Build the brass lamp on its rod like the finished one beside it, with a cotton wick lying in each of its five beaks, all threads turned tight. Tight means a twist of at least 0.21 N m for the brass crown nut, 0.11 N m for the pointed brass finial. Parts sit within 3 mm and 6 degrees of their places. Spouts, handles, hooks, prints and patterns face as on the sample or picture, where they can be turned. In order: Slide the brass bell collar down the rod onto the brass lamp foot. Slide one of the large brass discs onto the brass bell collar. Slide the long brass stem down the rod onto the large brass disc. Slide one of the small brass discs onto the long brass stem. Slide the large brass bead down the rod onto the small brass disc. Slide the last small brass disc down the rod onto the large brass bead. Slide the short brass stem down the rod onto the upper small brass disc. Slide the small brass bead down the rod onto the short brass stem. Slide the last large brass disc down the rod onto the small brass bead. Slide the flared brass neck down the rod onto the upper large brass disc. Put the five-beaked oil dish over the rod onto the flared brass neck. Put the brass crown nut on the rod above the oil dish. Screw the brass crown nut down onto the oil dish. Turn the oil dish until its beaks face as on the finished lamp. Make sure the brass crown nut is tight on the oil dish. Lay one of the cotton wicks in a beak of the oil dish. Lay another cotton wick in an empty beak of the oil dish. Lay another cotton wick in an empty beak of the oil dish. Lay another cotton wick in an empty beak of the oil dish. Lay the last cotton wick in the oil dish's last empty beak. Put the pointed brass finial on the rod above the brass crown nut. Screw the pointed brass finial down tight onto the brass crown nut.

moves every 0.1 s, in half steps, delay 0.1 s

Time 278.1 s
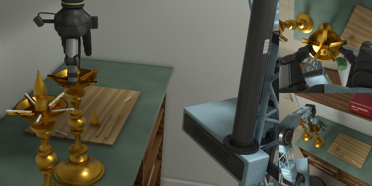C525 R457599504499600500500500600088t500444676i530617663m500554677r470622660e563483508

R499522496500532500500
R499522496500532500500
R499522496500532500500
R497522497500532497500t500494500
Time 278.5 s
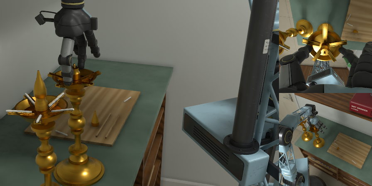C525 R457599504499600500523500597088t500444676i530623659m500555677r470621661e563482507

R499522499500532497500
R499522499500532500500
R499520499500532500500
R499520499500532500500
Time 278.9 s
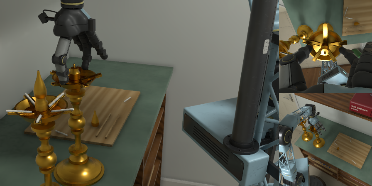C525 R457599503499600500544500590088t500444676i530623659m500555677r470621661e563482507

R499520499499532499500
R499522499499532499500
R499522499500532500500
R499522499500532500500t500497500m500496501
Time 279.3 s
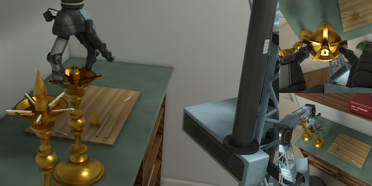C525 R457599503500600500563500578089t500444676i530623659m500556677r470621661e563482506

R500522500499534499500
R499522501499526499500
hold
R499520499500506500500
